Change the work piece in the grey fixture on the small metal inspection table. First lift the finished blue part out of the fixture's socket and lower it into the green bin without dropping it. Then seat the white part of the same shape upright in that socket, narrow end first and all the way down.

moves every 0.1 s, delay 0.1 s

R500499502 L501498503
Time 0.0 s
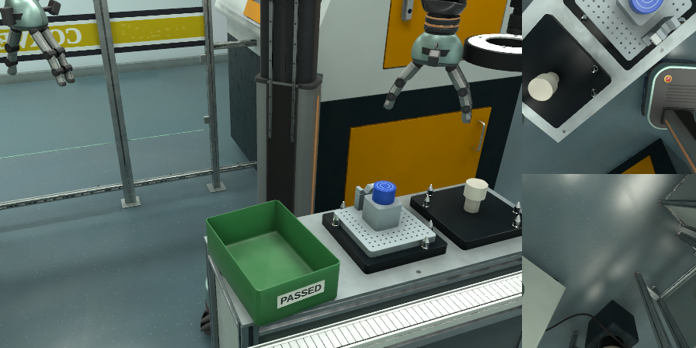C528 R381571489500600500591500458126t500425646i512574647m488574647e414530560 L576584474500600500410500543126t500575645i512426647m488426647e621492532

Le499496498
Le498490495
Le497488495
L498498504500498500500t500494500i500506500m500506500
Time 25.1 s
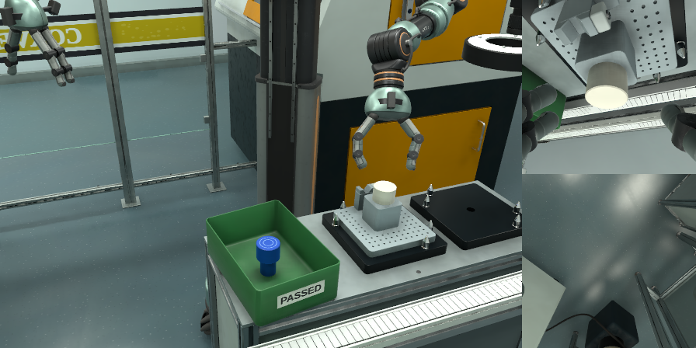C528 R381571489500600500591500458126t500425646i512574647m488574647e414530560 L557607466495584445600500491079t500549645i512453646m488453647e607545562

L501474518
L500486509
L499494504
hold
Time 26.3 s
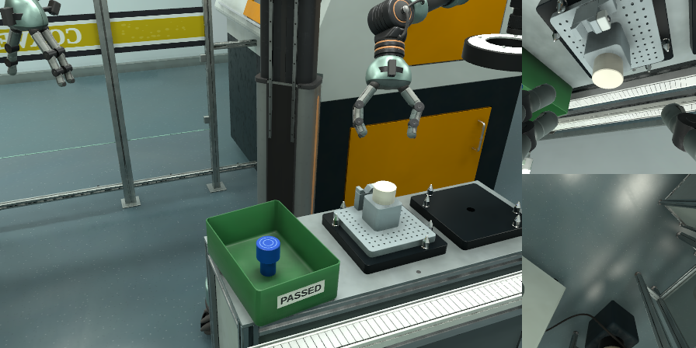C528 R381571489500600500591500458126t500425646i512574647m488574647e414529560 L558596474495584446600500491079t500549645i512452646m488452647e619527556

done
